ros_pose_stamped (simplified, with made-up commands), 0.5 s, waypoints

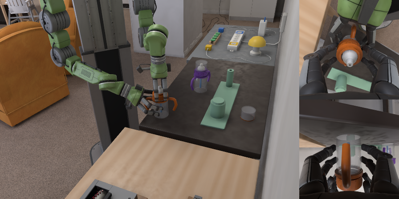R 399 137 869, 42 79 -45, -88 47 0, 58, tips 19 -38 146, 18 36 146, -18 36 146, -18 -38 146. L 403 141 936, 0 0 -100, -96 27 0, 68, tips 19 42 146, 18 -42 147, -18 -42 146, -18 42 146. Base. Camera 1322 -171 1516, -81 23 -53, 31 95 -7
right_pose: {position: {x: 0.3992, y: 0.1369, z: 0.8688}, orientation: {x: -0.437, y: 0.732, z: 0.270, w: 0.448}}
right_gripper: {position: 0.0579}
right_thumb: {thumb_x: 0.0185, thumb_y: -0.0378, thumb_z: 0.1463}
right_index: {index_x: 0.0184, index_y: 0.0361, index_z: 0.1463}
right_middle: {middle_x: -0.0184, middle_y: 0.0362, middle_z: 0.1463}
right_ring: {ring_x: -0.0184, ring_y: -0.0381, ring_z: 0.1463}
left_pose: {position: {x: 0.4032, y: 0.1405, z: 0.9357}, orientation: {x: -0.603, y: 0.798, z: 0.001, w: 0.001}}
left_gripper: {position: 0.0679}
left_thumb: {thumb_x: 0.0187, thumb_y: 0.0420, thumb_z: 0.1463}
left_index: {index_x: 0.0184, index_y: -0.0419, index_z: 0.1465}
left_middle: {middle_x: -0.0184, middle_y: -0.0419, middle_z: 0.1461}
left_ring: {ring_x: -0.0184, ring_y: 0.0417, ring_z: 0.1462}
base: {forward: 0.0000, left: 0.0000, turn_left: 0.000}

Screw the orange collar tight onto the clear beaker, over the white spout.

right_pose: {position: {x: 0.3991, y: 0.1370, z: 0.8688}, orientation: {x: -0.436, y: 0.732, z: 0.270, w: 0.449}}
right_gripper: {position: 0.0433}
right_thumb: {thumb_x: 0.0184, thumb_y: -0.0225, thumb_z: 0.1438}
right_index: {index_x: 0.0184, index_y: 0.0175, index_z: 0.1423}
right_middle: {middle_x: -0.0184, middle_y: 0.0176, middle_z: 0.1424}
right_ring: {ring_x: -0.0184, ring_y: -0.0180, ring_z: 0.1426}
left_pose: {position: {x: 0.4032, y: 0.1398, z: 0.9360}, orientation: {x: -0.601, y: 0.799, z: 0.000, w: 0.001}}
left_gripper: {position: 0.0467}
left_thumb: {thumb_x: 0.0187, thumb_y: 0.0301, thumb_z: 0.1459}
left_index: {index_x: 0.0184, index_y: -0.0267, index_z: 0.1456}
left_middle: {middle_x: -0.0184, middle_y: -0.0264, middle_z: 0.1452}
left_ring: {ring_x: -0.0184, ring_y: 0.0264, ring_z: 0.1453}
base: {forward: 0.0000, left: -0.0001, turn_left: 0.000}
